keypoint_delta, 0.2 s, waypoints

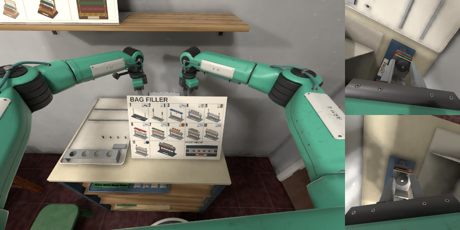R 78 464 585, 0 100 0, 40 0 -92, 34. L -171 467 593, 0 100 0, -26 0 97, 34. Base. Camera 627, 0 72 69, 100 0 0

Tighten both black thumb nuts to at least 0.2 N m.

R501499501477501483519501515 L499499500496500474506500527 B500500500
